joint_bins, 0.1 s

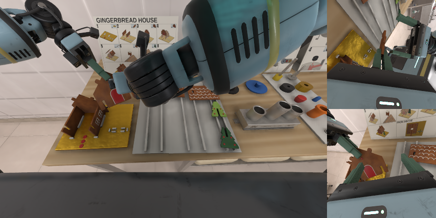R joints 150 7 -110 117 -128 57 112, 480 106 191, 69 42 -59, 41 -90 -16, 106. L joints 130 47 -99 81 -32 90 -14, 499 196 193, -40 -65 -64, -56 -38 73, 5. Torso joints 397. Base. Head 0 54. Camera 190 0 431, 59 0 -81, 0 -100 0

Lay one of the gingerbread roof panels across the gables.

126 134 127 127 140 134 138 246 133 137 130 133 117 133 113 0 128 128 128 128 128 128
